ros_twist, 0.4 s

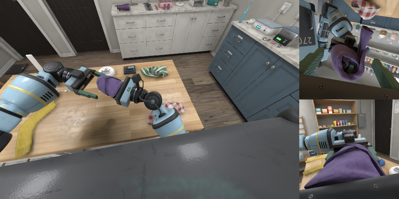R 464 117 1064, 44 89 13, 88 -45 12, 13. L 478 139 1042, -43 -89 -14, 90 -44 1, 100. Base. Head -10 55. Camera 141 -12 1381, 57 -10 -82, -17 -99 0

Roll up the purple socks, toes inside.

right_twist: {linear: {x: 0.000, y: 0.000, z: 0.000}, angular: {x: 0.00, y: 0.00, z: 0.00}}
right_gripper: {position: 0.013}
left_twist: {linear: {x: -0.038, y: -0.083, z: -0.016}, angular: {x: 0.00, y: 0.00, z: 0.00}}
left_gripper: {position: 0.100}
cmd_vel: {linear: {x: 0.000, y: 0.000}, angular: {z: 0.000}}
head: {pan: 0.00, tilt: 0.00}
